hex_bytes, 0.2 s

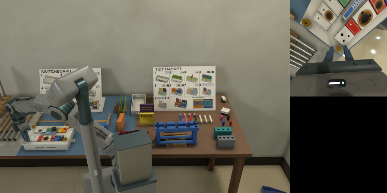R -703 993 1145, 0 100 0, 73 0 -68, 33. Base. Camera 1064, -1 54 84, 100 2 0

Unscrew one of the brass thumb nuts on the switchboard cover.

8008008007FB7FFD45B45800800800
